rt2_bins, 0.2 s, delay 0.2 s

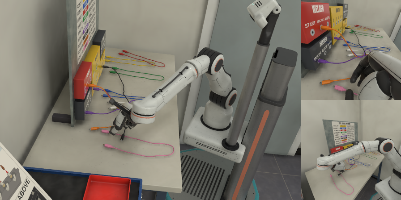R 424 518 44, 47 12 -87, 26 -97 1, 8, tips 24 45 155, 25 88 157, 9 62 105, -14 57 94, -30 55 85. Base. Camera -102 1474 918, 30 -78 -55, -90 -42 11

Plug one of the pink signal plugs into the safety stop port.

0 129 128 125 128 129 128 240 128 128 128 128 128 128 128 128 128 128 128 128 128 128 128 128 128 128
